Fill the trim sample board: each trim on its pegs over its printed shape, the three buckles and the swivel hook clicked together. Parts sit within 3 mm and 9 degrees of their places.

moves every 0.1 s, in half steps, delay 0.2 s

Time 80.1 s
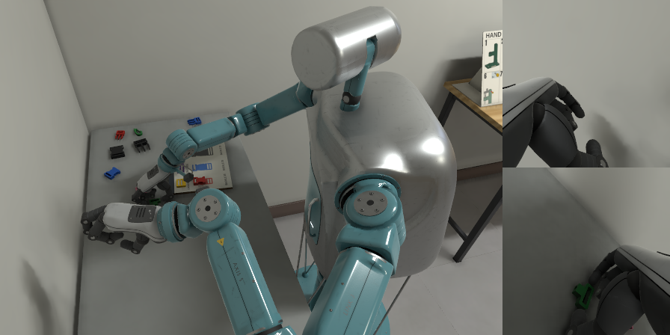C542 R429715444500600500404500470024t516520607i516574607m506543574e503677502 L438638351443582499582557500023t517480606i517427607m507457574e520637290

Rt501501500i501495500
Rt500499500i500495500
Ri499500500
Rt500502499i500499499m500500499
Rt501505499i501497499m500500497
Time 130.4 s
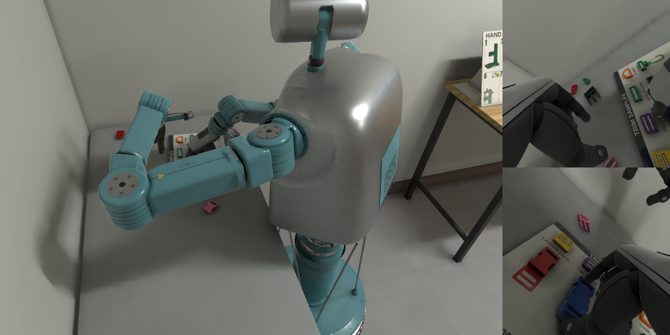C542 R462708482500600500401500484039t515510624i516584625m506544570e534688532 L433676466500600500549500413025t515481624i515425626m507457574e443633372

Rm500500497
Rm500500497
Rt503532494m500500497
hold
Rm500501498
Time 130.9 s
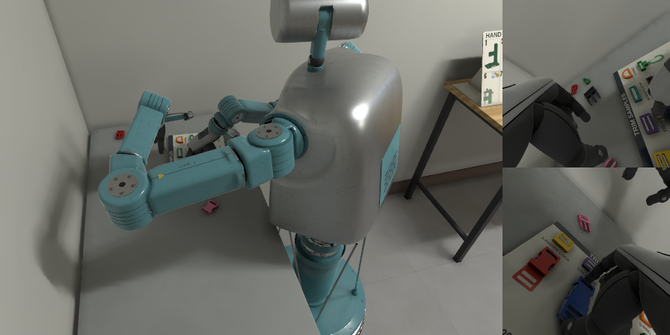C542 R462708482500600500401500484039t515510624i516584625m506544566e534688532 L433676466500600500549500413025t515481624i515425626m507457574e443633372

hold
Rt502523497i502476497
Rt500507500i500493500m500499501
Rt500499500i500501500
Rt500499500i500502500
Rt500499500i500502500
Rt500498500i500502500
Rt500493500i500506500m500500502
Rt500492500i500508500m500499506
Rt500494500i500508500m500500506
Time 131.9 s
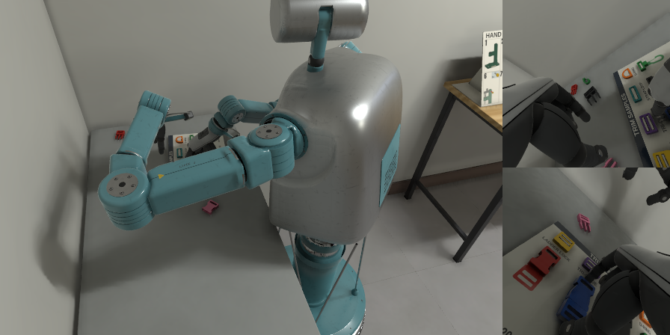C542 R462708482500600500401500484043t515507624i516586625m506544564e534688532 L433676466500600500549500413025t515481624i515425626m507457574e443633372

Rt500499500i500506500m500500506
R500496500t500502500i499504500m500500504
R500480500t500503500i500496500m500500503
R500464500t500514501i500482501m500500499
R500458500t501526499i501471499m500500497
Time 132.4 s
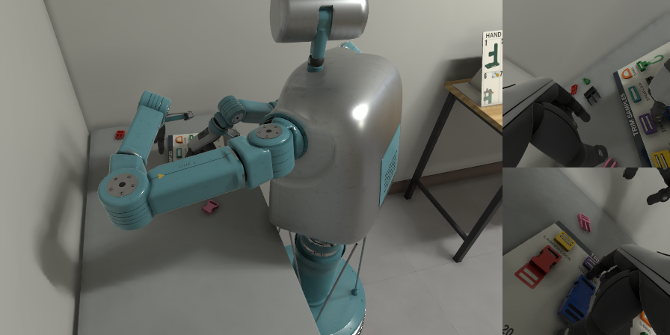C542 R462708482500600500401500484053t515502624i515596625m506543573e534688532 L433676466500600500549500413025t515481624i515425626m507457574e443633372

R500462500t500500499i500501500m500500501
R500476500t500488499i500513499
hold
hold
hold
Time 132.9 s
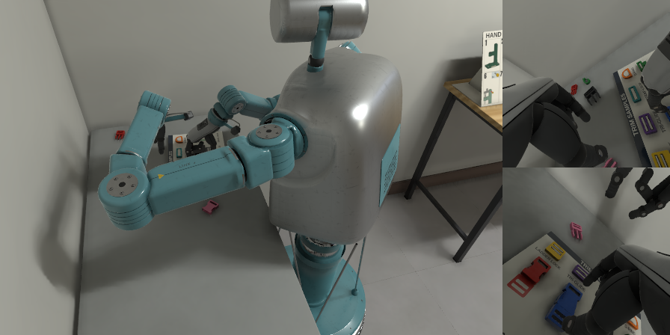C542 R462699482500600500401500484044t515507624i515588626m506543574e530686532 L433676466500600500549500413025t515481624i515425626m507457574e443633372

B500500502
B500500512
B501500528
B502500544
B502500555
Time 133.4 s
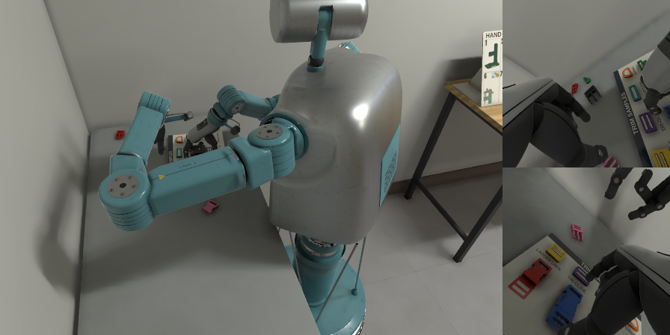C542 R461699479500600500402500481050t515503624i515591625m506543574e527686531 L432676463500600500551500414025t515481624i515425626m507457574e445633367

B502500560
B502500556
B502500546
B502500530
B501500512
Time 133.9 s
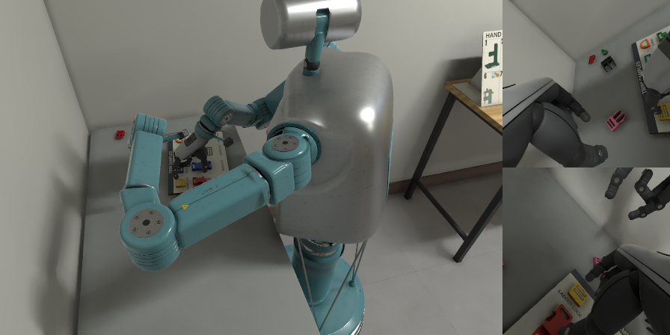C542 R455699460500600500407500463050t515503624i515591625m506543574e511686523 L430676438500600500567500426025t515481624i515425626m507457574e460633348

hold
hold
R492500510t500506500i500494500 B500500501
R479502524
R460502547500498500500t500506500i500494500
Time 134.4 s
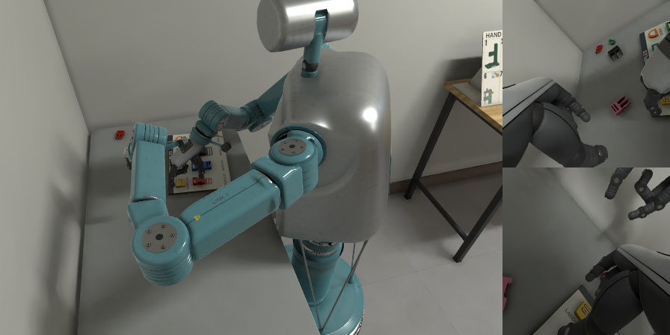C542 R453699454500600500409500458050t515503624i515591625m506543574e506686521 L430676431500600500571500429025t515481624i515425626m507457574e465633343

R444502569i500496500
R426502588500496500500t500513500i500487500m500500498
R414504603500496500500t500503500i500497500m500500501
R408502609500496500500t500499500i500503500m500500501
R408502609500496500500i500506500
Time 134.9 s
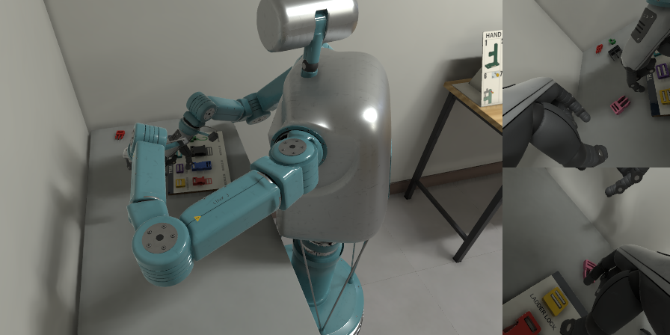C542 R441700468500600500410500456035t515512624i515580625m506543573e505682529 L430676431500600500571500430025t515481624i515425626m507457574e465633343

R408504609499496502500
R410504610499496502500
R417502602
R426504588502498501500
R444510567502498501500
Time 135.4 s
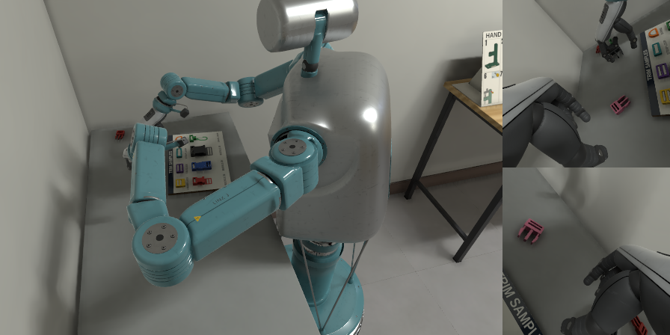C542 R417701497501600500412500452037t515511624i515583625m506543574e500672538 L430676431500600500571500430025t515481624i515425626m507457574e465633343

R462514546501498503500
R481518523
R493518508
R498512499500500500500
R500506500
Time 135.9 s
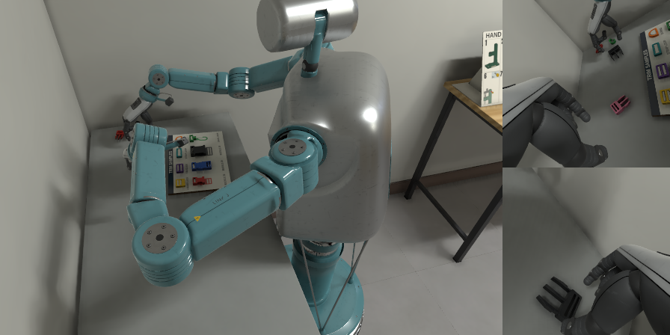C542 R404703513500600500413500450037t515511624i515583625m506543574e493664537 L430676431500600500571500430025t515481624i515425626m507457574e465633343

hold
hold
hold
R501504498
R501506496
R501510496
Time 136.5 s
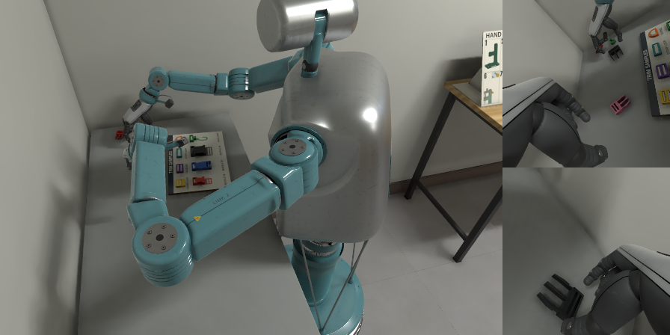C542 R403705513500600500413500450037t515511624i515583625m506543574e493664537 L430676431500600500571500430025t515481624i515425626m507457574e465633343

R501510498
R500512500
R500510500
R500510500
R500512500
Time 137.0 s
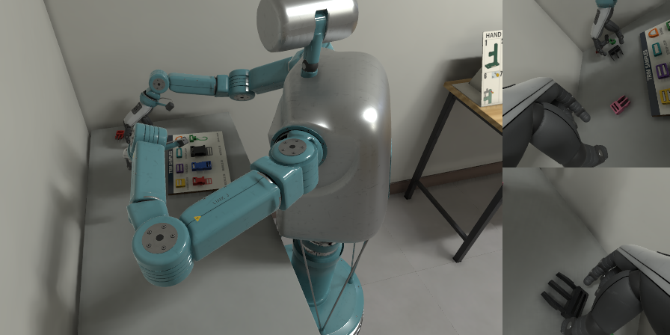C542 R404708513500600500413500450037t515511624i515583625m506543574e494665536 L430676431500600500571500430025t515481624i515425626m507457574e465633343

R500512500
R500510500
R500506500
R500504500
hold
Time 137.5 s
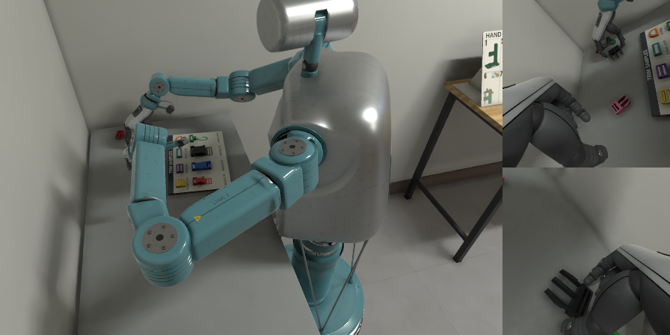C542 R404710513500600500413500450037t515511624i515583625m506543574e494666536 L430676431500600500571500430025t515481624i515425626m507457574e465633343

hold
Rt500506500i500495500
hold
Rt500506500i500495500
Rt500504500i500495500
Rt500504500i500495500
Ri500495500
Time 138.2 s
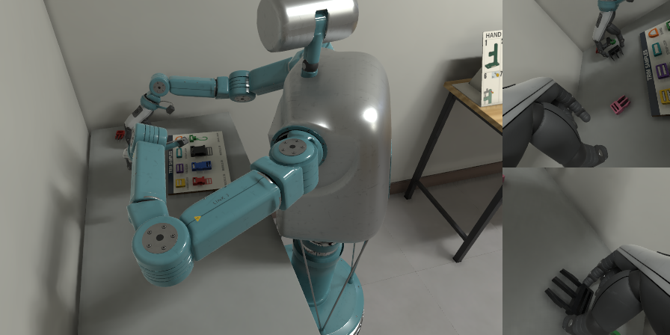C542 R404710513500600500413500450030t515516624i515578625m506543574e494666536 L430676431500600500571500430025t515481624i515425626m507457574e465633343

Rt499500500i499500500
Rt500506499i500494499m500500499
Rt501512498i502488498m500500497
Rt501517497i502483497
R500490500m500500497
R500468500t501518497i502483497m500500497
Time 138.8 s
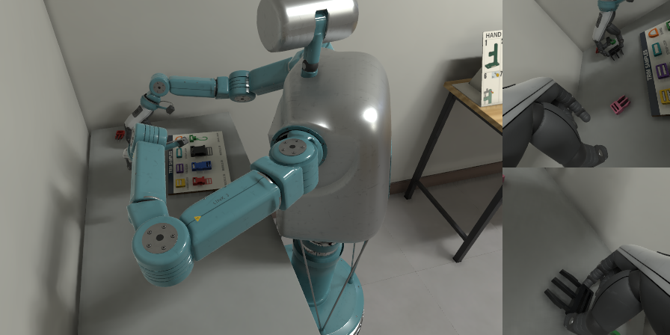C542 R403710513500600500413500450026t515518624i515574625m506543572e494666536 L430676431500600500571500430025t515481624i515425626m507457574e465633343

R499450502m500500497
R500444500m500500497
R500456500
Rm500500497
hold
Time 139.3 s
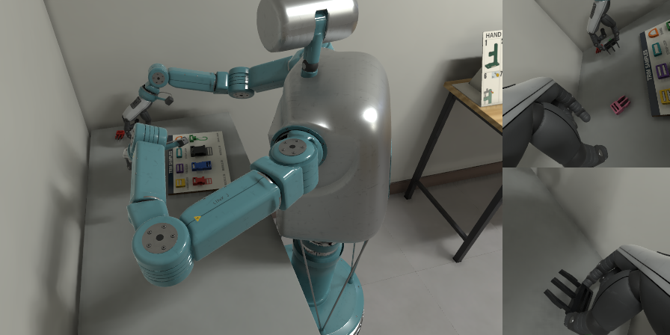C542 R404701513500600500413500451025t515519624i516574626m506543568e493664537 L430676431500600500571500430025t515481624i515425626m507457574e465633343

Rm500500497
hold
B497501500
Rm500501499 B489503500
R501498498 B477506499
B465509499
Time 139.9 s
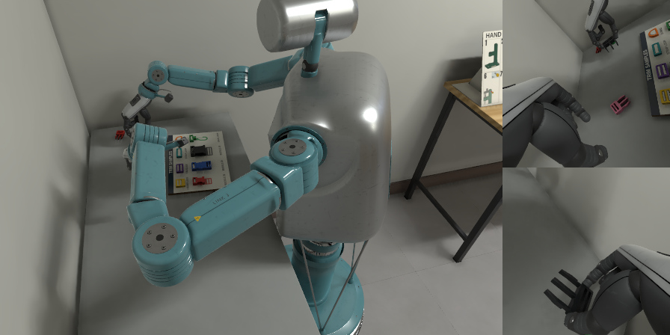C542 R404700512500600500413500451025t515519624i516574626m506544564e495663537 L430676431501600500571500430025t515481624i515425626m507457574e467633342

B455511499
B447513499
B443514499
B441515499
B441515499
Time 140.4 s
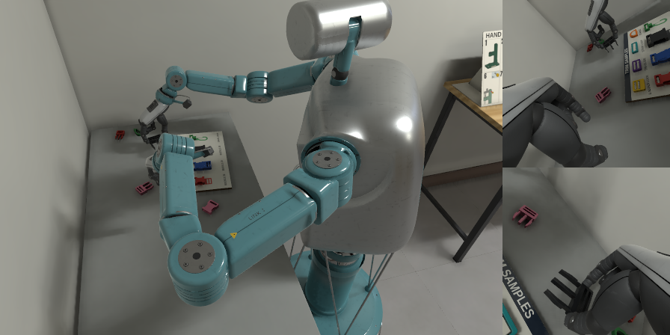C542 R423699503500600500413500451026t515519624i516574626m506544563e512663528 L448676421500600500571500429025t515481624i515425626m507457574e483633333

B444514498
B449513498
B457511499
Rt502517497i501483496m500501499 B467509500
B478506500
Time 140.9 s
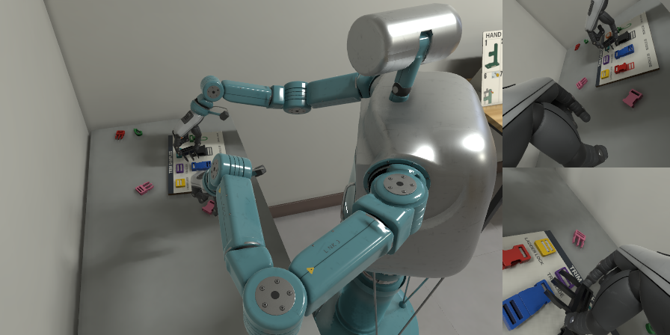C542 R455699487500600500413500451026t515519624i516574626m506544563e546663510 L480675405500600500570500429025t515481624i515425626m507457574e516633315

B489502500
hold
hold
hold
hold
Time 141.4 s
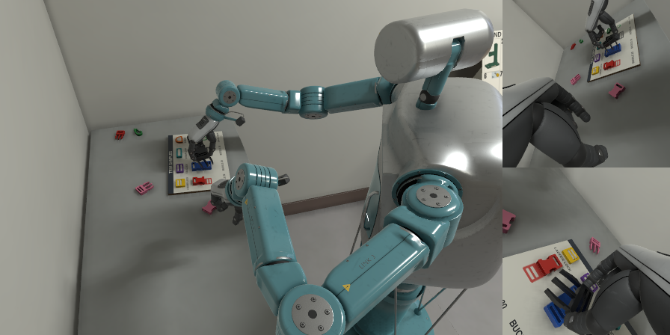C542 R462699483500600500413500451026t516519624i515574625m506545562e552663507 L488676401500600500570500429025t515481624i515425626m507457574e522633312

hold
hold
R501500503500506500500
R504500506500516500500
R507502511500530500500
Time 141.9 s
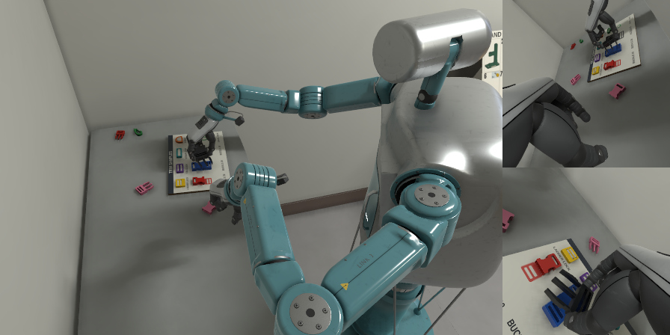C542 R462699483500600500413500451026t516519624i515574625m506545562e551663507 L487676401500600500570500429025t515481624i515425626m507457574e521633312

R511502517500544500500
R515502524500558500500
R518504528500572500500
R519504530500580500500
R518502532500584500500
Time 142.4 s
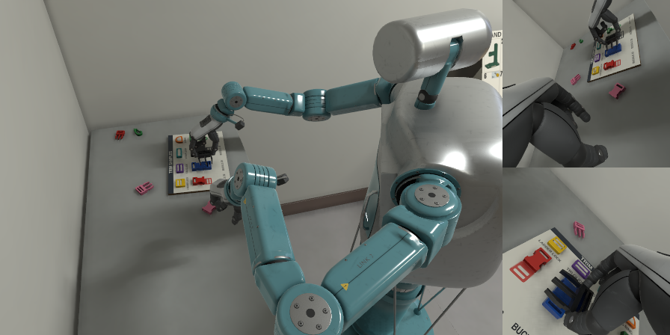C542 R464700487500600500401500488026t516519624i515574625m506545562e557669509 L487676401500600500570500429025t515481624i515425626m507457574e522633312

R518502532500584500500
R519502530500584500500
R521504531501586498500
R519504530501586498500
R517504529501580498500
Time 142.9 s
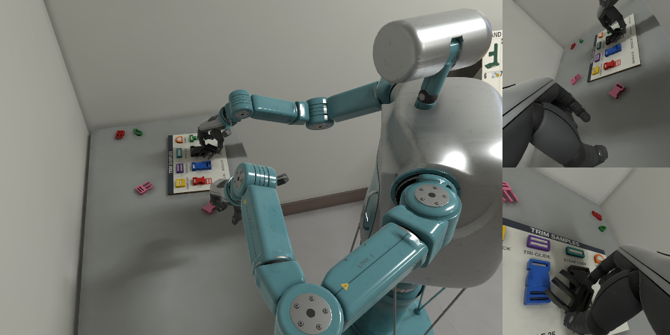C542 R470700496499600500420500561026t516519624i515574625m506545562e556673502 L487676401500600500570500429025t515481624i515425626m507457574e522633312

R518506528501572498500
R514512520500560500500
R510516514500546500500
R507520509501528498500
R504516506503514499500
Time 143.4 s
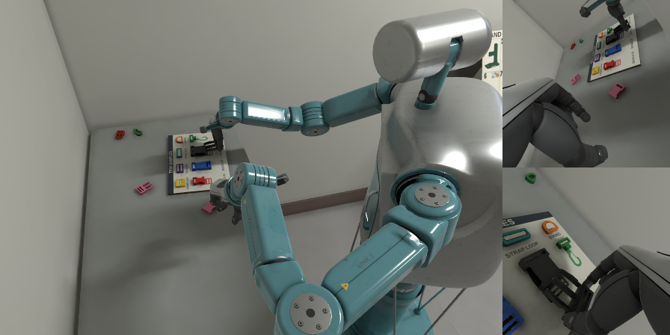C542 R474702502500600500470500595026t516519624i515574625m506545562e551670495 L487676401500600500570500429025t515481624i515425626m507457574e522633312

R501510503
R500504500500502500500
Re500496506
Rt500517496
hold
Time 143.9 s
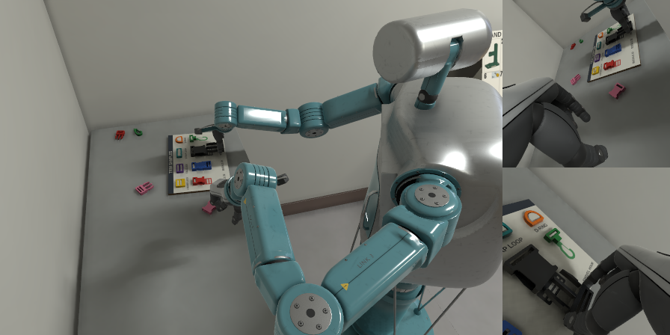C542 R475705504500600500484500599026t516519624i515574625m506545562e550670492 L487676401500600500570500429025t515481624i515425626m507457574e522633312

hold
R500504500500498500500
R499510502
R499512502500498500500
R500510500500498500500
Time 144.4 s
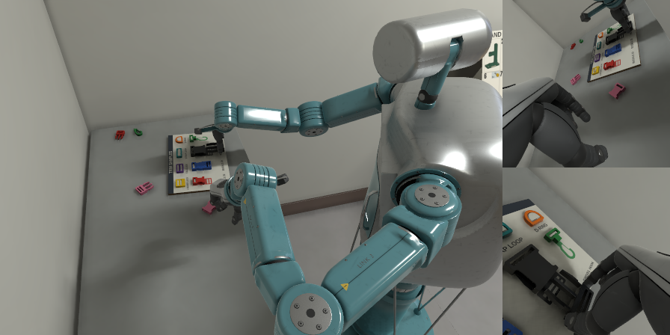C542 R475706504500600500484500599026t515519624i515574625m506545562e550669493 L487676401500600500570500429025t515481624i515425626m507457574e522633312

R500508500
R498504499
R494500500
R490500499
R488500498
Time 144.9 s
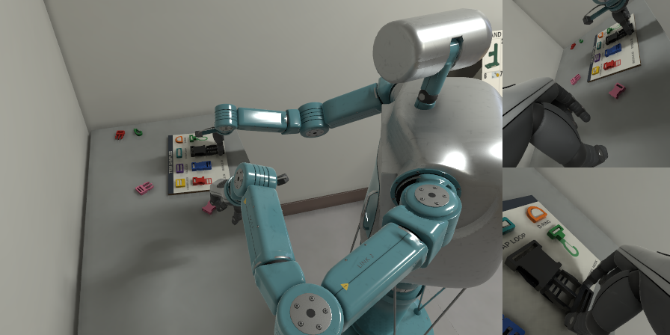C542 R474708504500600500482500598026t515519624i515574625m506545562e550670493 L487676401500600500570500429025t515481624i515425626m507457574e522633312

R488500498
R492500499
hold
hold
hold
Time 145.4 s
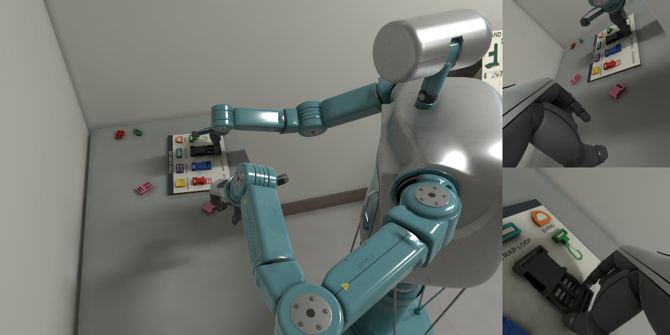C542 R472708504500600500482500598026t515519624i515574625m506545562e548668491 L487676401500600500570500429025t515481624i515425626m507457574e522633312

R498500499499502502500
R494500498
R490498499
R484500497
R480500497
R478500496
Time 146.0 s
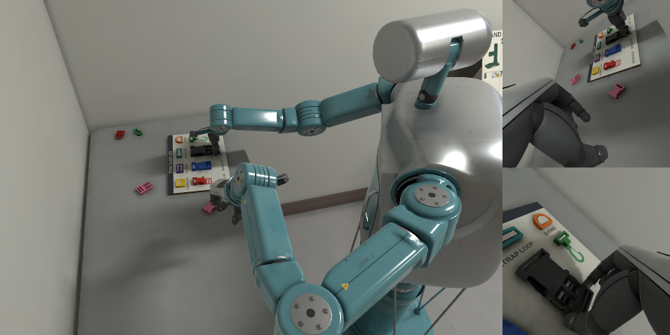C542 R470708503499600500483500599026t515519624i515574625m506545562e547666490 L487676401500600500570500429025t515481624i515425626m507457574e522633312

R479500494
R484500497e483472494
R490500499
R496500501
hold
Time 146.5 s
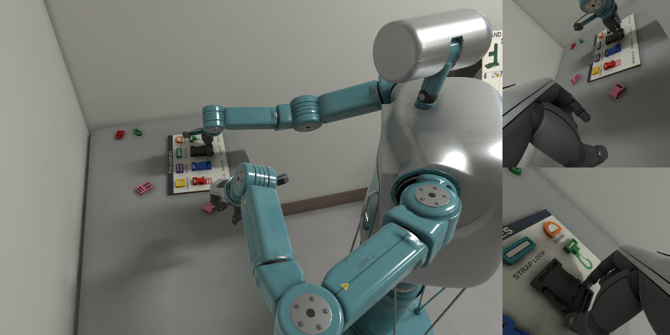C542 R465708503500600500483500599026t515519624i515574625m506545562e543659487 L487676401500600500570500429025t515481624i515425626m507457574e522633312

hold
hold
R499498502t501513498i502487498
R499498502501500498500t500504500i500496500
R500498500t500499500i500501500
Rt500499500i500501500
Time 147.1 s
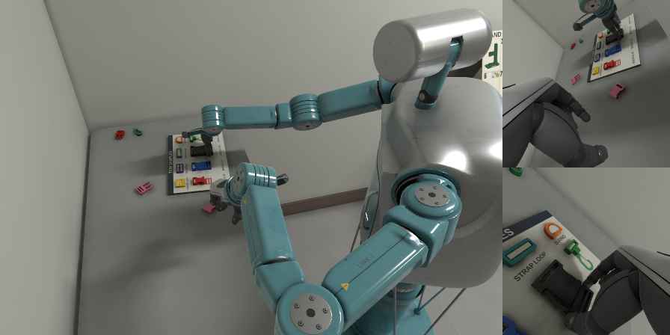C542 R465708502499600500483500599026t515518624i515574625m506545562e543659487 L487676401500600500570500429025t515481624i515425626m507457574e522633312

R500500500t500498500i500501500e499496508
R500498500t500498500i500502500
R500492500t500495500i500506500m500499502
R500484500t500490500i500511500m500498506
R500474500t500486500i500514500m500498507
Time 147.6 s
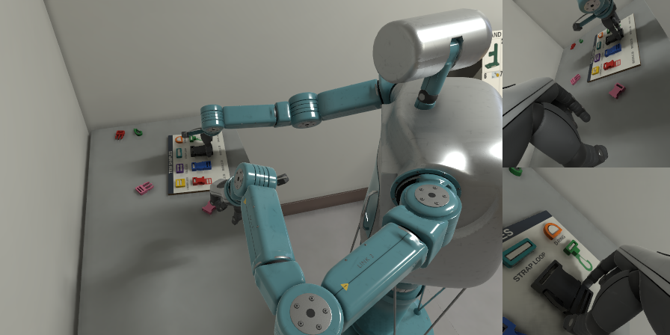C542 R465707502500600500483500599031t515515624i515577626m506545562e542657487 L487676401500600500570500429025t515481624i515425626m507457574e522633312

R499470502500496500500t500484500i500516500m500499507
R497478501500484500500m500500506
R496488499500470500500
R494496498498452499500
R492500499498436499500
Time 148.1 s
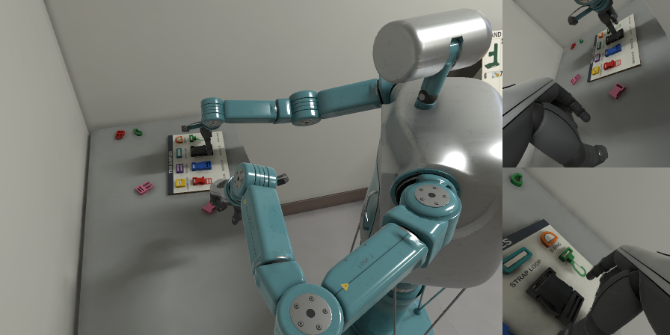C542 R465702503500600500479500598058t515497624i515597626m506543572e543658490 L487676401500600500570500429025t515481624i515425626m507457574e522633312

R489500500500426500500m500500501e535526561
R490500499500420500500e535522557
R490502499500418500500e533516550
R490500499497420501500
R490500499497420501500
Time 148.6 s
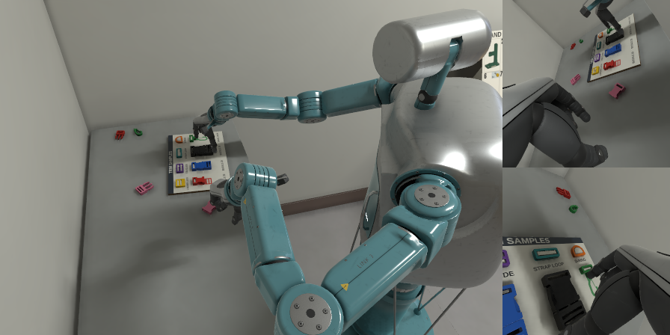C542 R462701502501600500423500564061t515495624i515598626m506543574e552665506 L487676401500600500570500429025t515481624i515425626m507457574e521633312

R489500500500420500500
R491502501500430500500
R492504499499442502500
R496506501499460502500
R497504501500476500500
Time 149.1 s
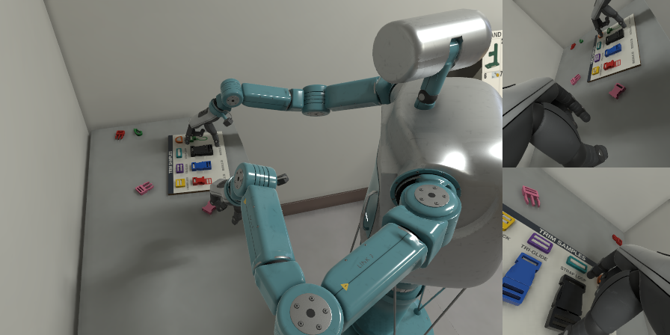C542 R460701502500600500400500505061t515495624i515598626m506543574e555664512 L487676401500600500570500429025t515481624i515425626m507457574e522633312

R498502499500488500500
hold
hold
hold
hold
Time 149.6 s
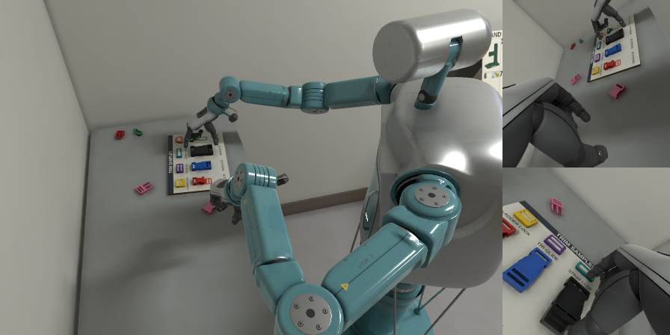C542 R459702502500600500401500484061t515495624i515598626m506543574e554662512 L487676401500600500570500429025t515481624i515425626m507457574e521633312

R500502500
R500504500
R501508498
R501510498
R500510500
R499510502
R500510500
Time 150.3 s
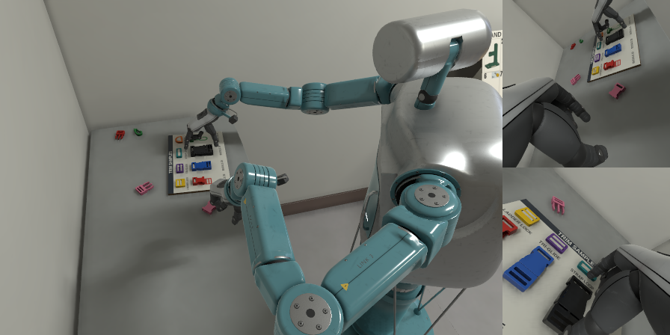C542 R459704501500600500401500484061t515495624i515598626m506543574e554663512 L487676401500600500570500429025t515481624i515425626m507457574e521633312

R500510500
R500510500
R500510500
R500510500
R500510500
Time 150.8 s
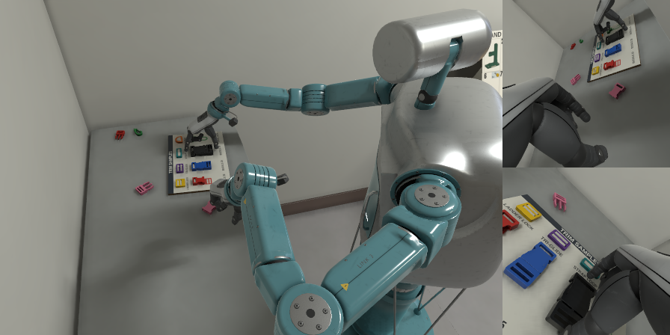C542 R459706501500600500401500484061t515495624i515598626m506543574e554663512 L487676401500600500570500429025t515481624i515425626m507457574e521633312

R500510500
hold
hold
Rt500503500i500498500
Rt500505500i500496500
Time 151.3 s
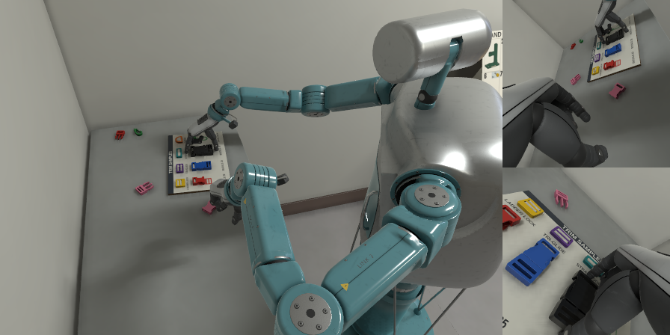C542 R459709501500600500401500484060t515496624i515597626m506543574e554664511 L487676401500600500570500429025t515481624i515425626m507457574e521633312

hold
Rt500506500i500496500
Rt500506500i500496500
Rt500506500i500496500
Rt500506500i500496500
Rt500507500i500495500
Rt500502500i500495500
Rt501517500i501485500m500500499
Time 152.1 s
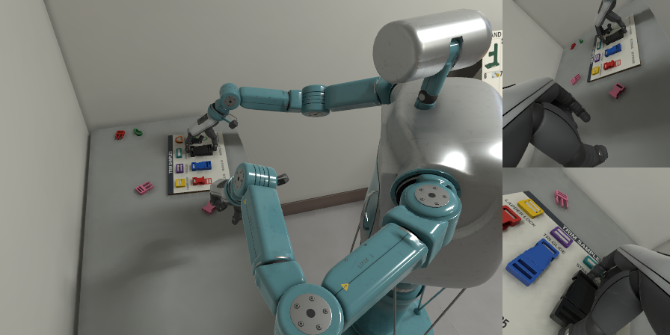C542 R459708501500600500401500484051t515502624i515593625m506543574e554664511 L487676401500600500570500429025t515481624i515425626m507457574e521633312

Rt502533497i502469498m500500497
Rt503547491i504456492
Rm500500497
Rt504547490i505455491m500500497
Rm500500497
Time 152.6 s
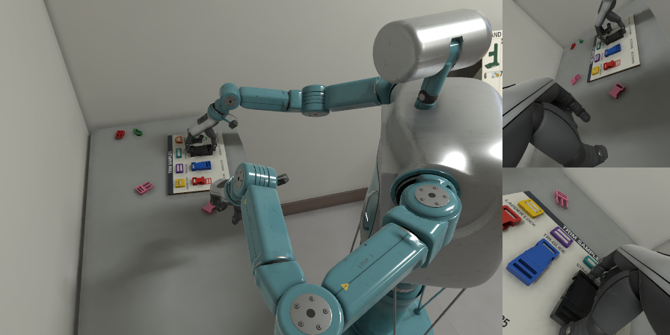C542 R459708501500600500401500484046t514506624i515589625m506543571e554664511 L487676401500600500570500429025t515481624i515425626m507457574e521633312

Rm500500497
R501504498
Rt503535494i501465495m500500498
Rt501512500i500488500m500500501
Rt500499500i500501500
R500504500499500497500t500499500i500501500
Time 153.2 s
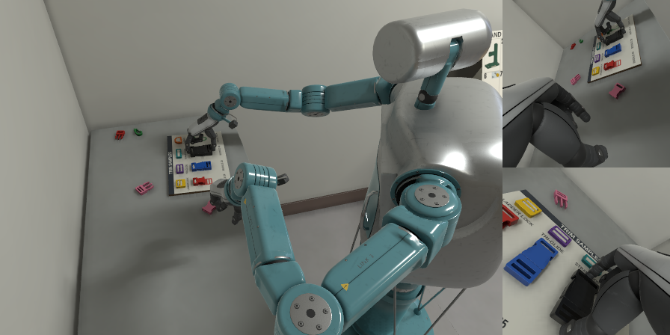C542 R459708501500600500401500484046t515506624i517590625m506543567e554664511 L487676401500600500570500429025t515481624i515425626m507457574e521633312

Rt500498500i500501500
R500504500500500500500t500499500i500502500
Rt500494500i500505500m500500501
Rt500492500i499509500m500500503
Ri498506500m500500504
